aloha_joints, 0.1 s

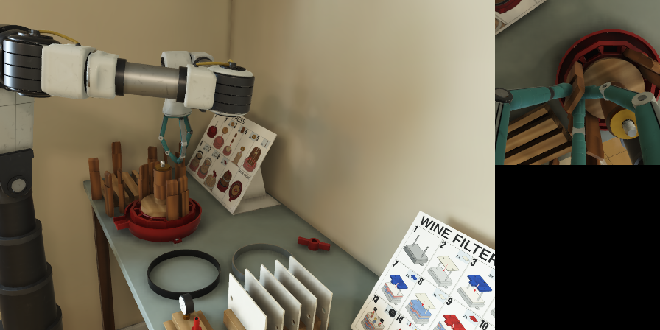R joints 82 44 -86 108 -98 89 53, 457 -112 195, 5 1 -100, -98 -20 -5, 4, tips 0 -13 199, 5 4 199, -4 4 199. Torso joints 489. Base. Camera -320 -1073 674, 70 61 -37, 67 -74 6
[1.437, 0.765, -1.502, 1.894, -1.713, 1.553, 0.920, 0.02, 0.000, -0.013, 0.199, 0.005, 0.004, 0.199, -0.004, 0.004, 0.199, 0.489, 0.000, 0.000, 0.000]

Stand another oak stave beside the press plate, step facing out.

[1.430, 0.776, -1.505, 1.910, -1.719, 1.547, 0.917, 0.01, 0.000, 0.000, 0.194, -0.009, -0.005, 0.193, 0.010, -0.006, 0.192, 0.489, 0.000, 0.000, 0.000]
